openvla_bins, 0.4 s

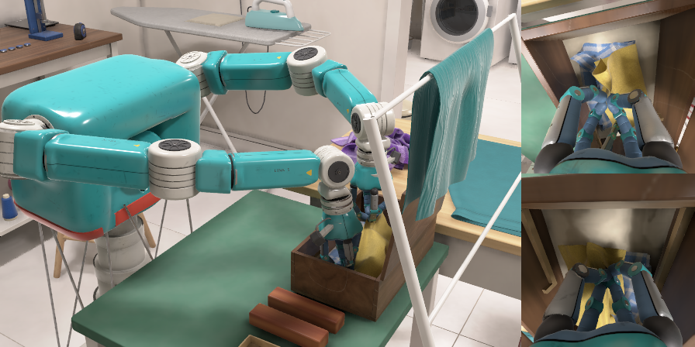R 169 185 1222, 17 93 34, -19 -31 93, 0, tips 0 -2 115, 9 0 120, 0 4 127, -6 0 128. L 230 91 1299, 5 91 41, 100 -5 0, 1, tips 0 5 118, 11 0 116, 0 -9 120, -6 0 120. Base. Camera 737, -1 -90 -44

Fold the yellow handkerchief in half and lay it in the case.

128 128 128 128 128 128 0 128 128 128 128 128 128 128 128 128 128 128 128 127 124 126 129 131 131 0 128 128 128 128 128 128 128 128 128 129 128 127 128 128 128
